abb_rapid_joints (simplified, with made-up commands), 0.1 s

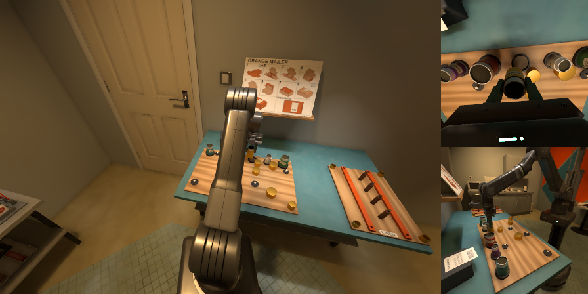R joints 15 63 56 0 62 1, 672 -228 869, -1 0 -100, -28 -96 0, 45. Torso joints 489. Base. Camera -82 -5 1540, 76 -3 -65, -4 -100 0
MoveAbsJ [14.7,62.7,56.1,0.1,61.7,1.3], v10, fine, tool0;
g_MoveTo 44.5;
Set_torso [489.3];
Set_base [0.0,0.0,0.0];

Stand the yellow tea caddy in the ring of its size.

MoveAbsJ [16.2,66.6,52.5,0.0,61.1,-0.2], v300, fine, tool0;
g_MoveTo 34.6;
